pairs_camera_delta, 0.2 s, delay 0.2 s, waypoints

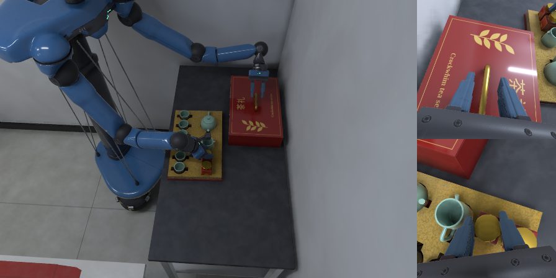R -4 62 1433, 51 24 83, 47 73 -50, 42. L 246 -222 1552, -4 98 18, -100 -5 5, 40. Base. Camera 1313, -1 -57 -82

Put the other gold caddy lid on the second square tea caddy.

R: position x=+1 y=+0 z=+0 rotation rx=-0.1 ry=+0.0 rz=+0.0 grip=+11 | L: position x=+0 y=+0 z=+0 | base forward=+0 left=+1 turn_left=+0.0
